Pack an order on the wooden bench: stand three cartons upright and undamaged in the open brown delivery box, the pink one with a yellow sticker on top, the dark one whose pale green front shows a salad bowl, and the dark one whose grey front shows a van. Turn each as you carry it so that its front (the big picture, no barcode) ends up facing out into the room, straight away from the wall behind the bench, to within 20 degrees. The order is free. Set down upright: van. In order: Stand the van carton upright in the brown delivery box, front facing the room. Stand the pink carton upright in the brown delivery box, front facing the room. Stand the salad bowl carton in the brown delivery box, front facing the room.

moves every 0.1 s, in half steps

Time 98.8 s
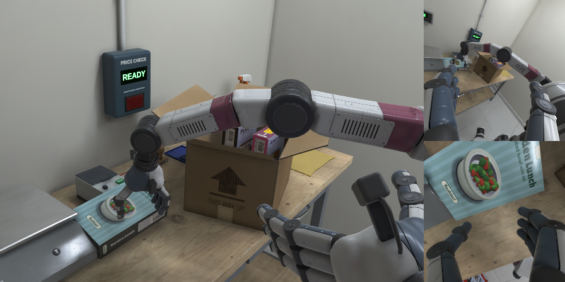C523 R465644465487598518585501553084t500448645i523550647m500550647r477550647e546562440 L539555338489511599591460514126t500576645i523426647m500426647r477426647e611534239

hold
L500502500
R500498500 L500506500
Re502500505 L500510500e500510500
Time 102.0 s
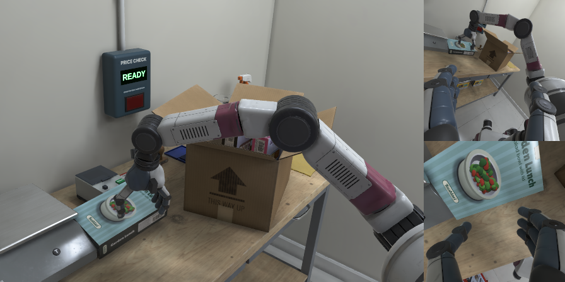C523 R465644465487598518585502553084t500448645i523550647m500550647r477550647e548569438 L538608338489511599590460514126t500576645i523426647m500426647r477426647e606589231

R497502501e499508497 L500524500e495540488
Re499506497 L504520500e496530491
Re498508499 L504518500e497526494
L500518500e496522495
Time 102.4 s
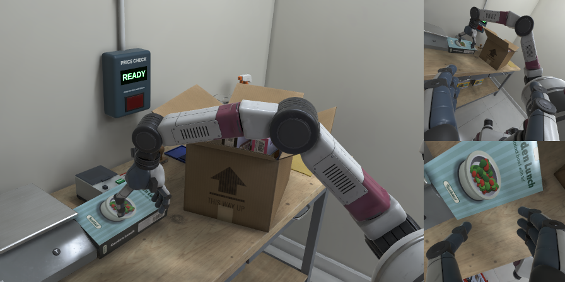C523 R465643465487597518585502553084t500448645i523550647m500550647r477550647e549570438 L539612338489511599590460514126t500576645i523426647m500426647r477426647e605596229

R498508499 L497514501e496518495
L502504501499500502500e499510497
hold
hold
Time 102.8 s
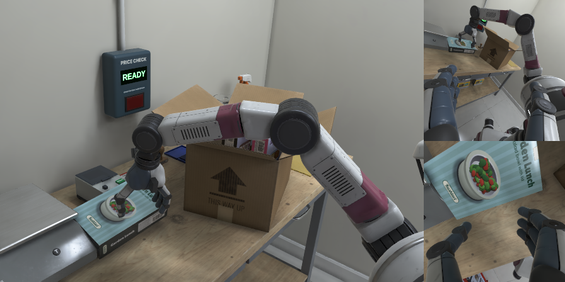C523 R465643465487597518585502553084t500448645i523550647m500550647r477550647e549570438 L539612338489511599591461515126t500576645i523426647m500426647r477426647e605598228

hold
hold
hold
Rt500499500i500501500m500501500r500501500
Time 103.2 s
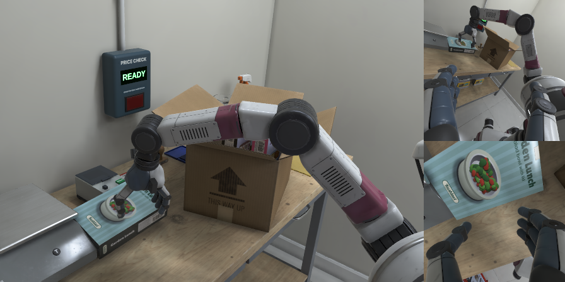C523 R465644465487598518585502553084t500448645i523550647m500550647r477550647e549571438 L539613338489511599591461514126t500576645i523426647m500426647r477426647e605599228

Rt500489500i500511500m500511500r500511500
Rt500470495i500525496m500525496r500529495
Rt500457485i500542487m500541487r500539488
Rt500461482i500539484m500539484r500536485
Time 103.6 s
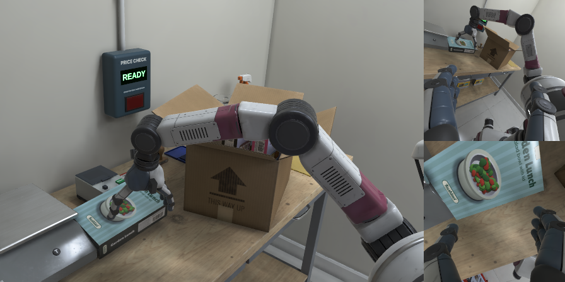C523 R465644465487598518585502553126t500417639i523583640m500583640r477583640e548571438 L539613338489511599591460514126t500576645i523426647m500426647r477426647e605599228

Rt500475485i500525487m500525487r500522488
Rt500486490i500513491m500513491r500514491
hold
Rt500495495
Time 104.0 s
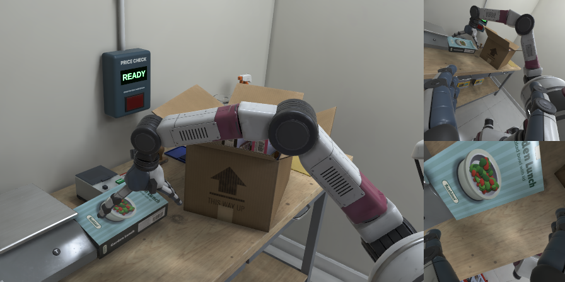C523 R465644465487598518585502553126t500399627i523602629m500601630r477602629e548571438 L539613338489511599591460514126t500576645i523426647m500426647r477426647e605599228

hold
R499502502500498500500
R498502504501494498500e496504498
R497504510500488496500e490510497
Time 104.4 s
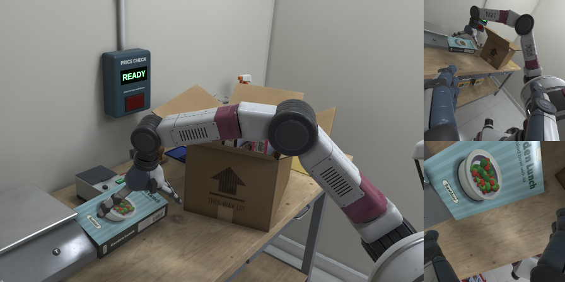C523 R465644466487598518583501556126t500398625i523602629m500601630r477603629e548571438 L539613338489511599591460515126t500576645i523426647m500426647r477426647e605599228

R494504515501480494500e487514500
R493506521504472493500e487514500 L500500500
R492506523504466493500e485516499
R490506527505458491500e480522496
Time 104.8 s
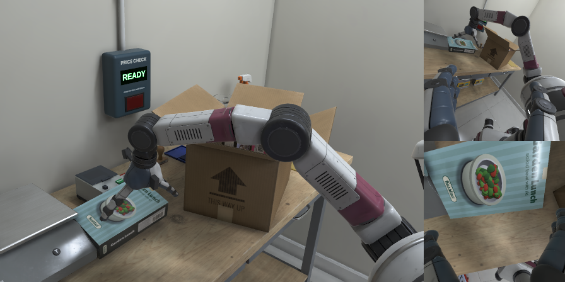C523 R463645470488598517569496572126t500398625i523602629m500601630r477603629e545574438 L539613338489511599591460515126t500576645i523426647m500426647r477426647e605599228

R488508527506450489500e478526499
R485508528506444489500e477528501
R485504528506440489500e476530498
R486502526507436490500e478528495
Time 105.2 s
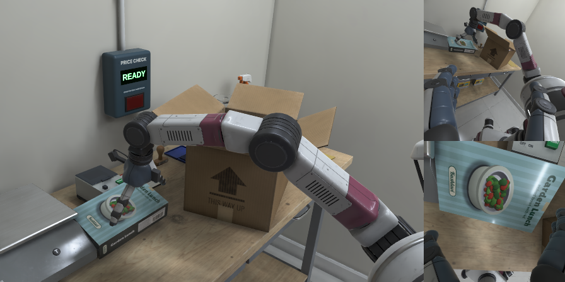C523 R460646476489598516534488593126t500398625i523602629m500601630r477603629e541580438 L539613338489511599591460515126t500576645i523426647m500426647r477426647e605599228

R481504522508432489500e479534498
R479506518510430490500e478532499
R478502515510430490500e479532498
R483498511509430491500e481528497
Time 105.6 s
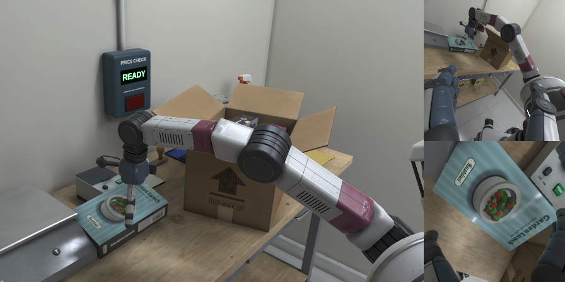C523 R456646480489598517484481597126t500398625i523602629m500601630r477603629e536587437 L539613338489511599591460515126t500576645i523426647m500426647r477426647e605599228

R483502507509432491500e480530499
R480508503510436490500e482530499
R479506500509442491500e485528499
R486500497506450492500e489524499
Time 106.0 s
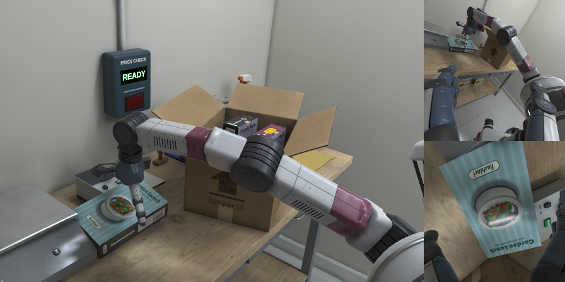C523 R452647480487598518442478579126t500398625i523602629m500601630r477603629e533593437 L539613338489511599591460515126t500576645i523426647m500426647r477426647e605599228

R490500497506458494500e491518500
R490506497506468494500e494516499
R492504498504478497500e496508500
R498502499501490498500
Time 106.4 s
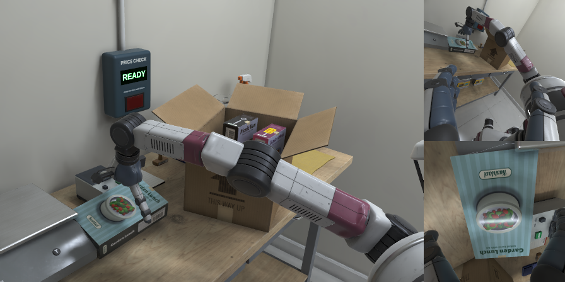C523 R451648480487597518426478564126t500398625i523602629m500601630r477603629e531596437 L539613338489511599591460514126t500576645i523426647m500426647r477426647e605599228

R500498500500496500500
hold
hold
hold
R500496500 L500502500
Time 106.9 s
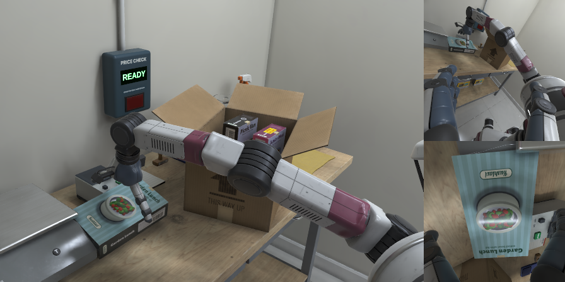C523 R451648480487597518426478563126t500398625i523602629m500601630r477603629e531596437 L539613338489511599591460515126t500576645i523426647m500426647r477426647e605599228

Re499496493 L497512501e494510499
R500496500e496496486 L496524500501500498500e491524495
Re493498483 L494534499e489538492
Re493496483 L496532498e489552487
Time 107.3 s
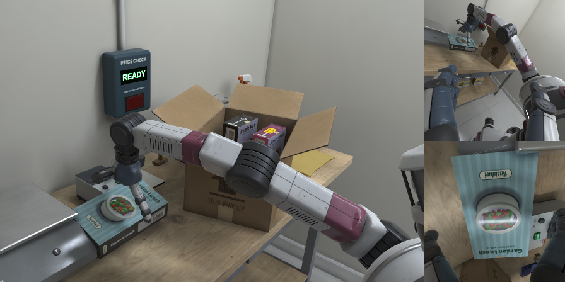C523 R450648479487597518426478564126t500398625i523602629m500601630r477603629e530596435 L538619338489511599590459514126t500576645i523426647m500426647r477426647e603603228

R503496499e493500483 L503530499500500500500e488562484
R502500501e492504485 L503526499e489562483
R500502500e493506492 L503518499e492550489
R500504500 L506506501499500502500e498532492
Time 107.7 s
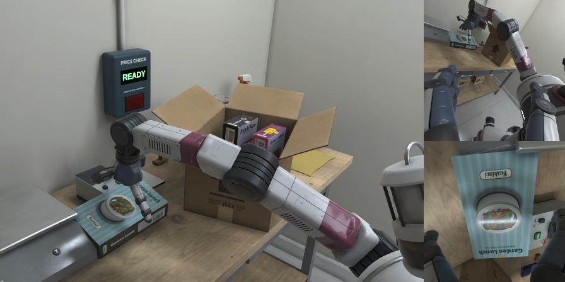C523 R451648479487597518426478564126t500398625i523602629m500601630r477603629e529596432 L538623338489511599590459515126t500576645i523426647m500426647r477426647e601615224

R500500500 L506498501
hold
hold
hold
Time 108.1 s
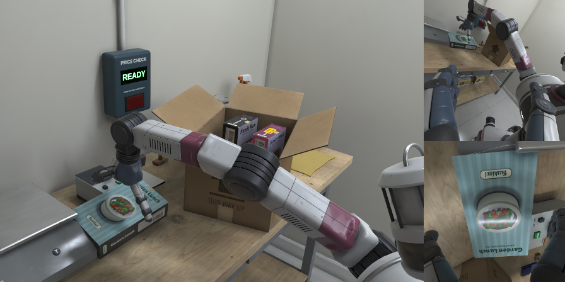C523 R451648480487597518426478564126t500398625i523602629m500601630r477603629e529596432 L539623338489511599591460515126t500576645i523426647m500426647r477426647e602617224

hold
R495508502t500501500i500499500m500499500r500499500
R490514506501502498500t500504503i500498501m500498501r500498501
R485524508i500497502m500497502r500496502
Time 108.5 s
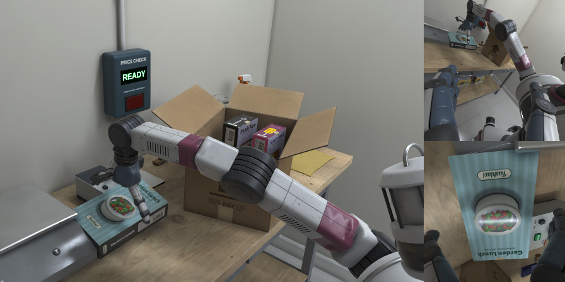C523 R449650480488597519426478564126t500399626i523599631m500598631r477601630e528598433 L539623338489511599590460515126t500576645i523426647m500426647r477426647e601617224

R485528508503500499500t500504504i500494503m500494503r500494503
R489526508i500494503m500494503r500494503
R493522505t500504503i500494503m500494503r500494503
R495518504t500504504i500496503m500496503r500495503
